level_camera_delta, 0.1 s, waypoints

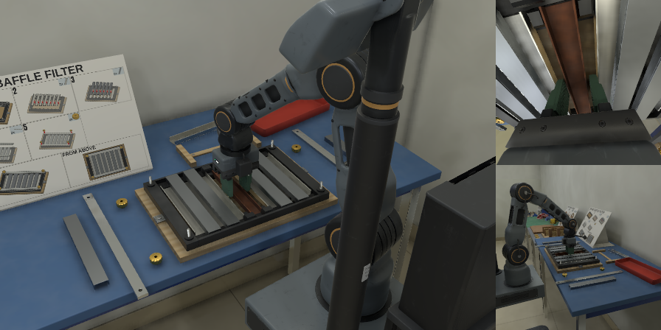R -21 741 1014, 1 100 0, 86 -1 51, 36. Base. Camera 766, 1 56 83, 100 -1 0

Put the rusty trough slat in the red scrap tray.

R500502501500500500464 B500500500
